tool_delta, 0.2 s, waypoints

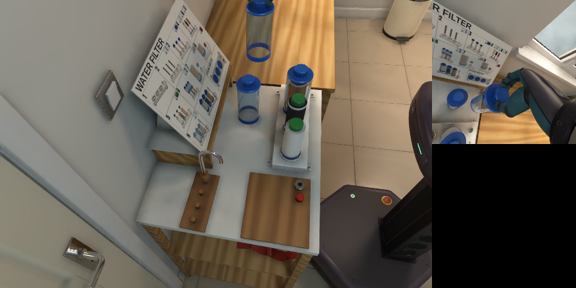R 79 466 799, 0 100 0, -85 0 52, 34, tips 15 21 124, 24 70 125, 6 70 125, -10 42 56, -22 42 51. Base. Camera 868, -8 82 57, 100 9 0

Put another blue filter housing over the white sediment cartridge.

R563503478500500494485t504541484i497480494m499480492r500500500l500500500 B500500500
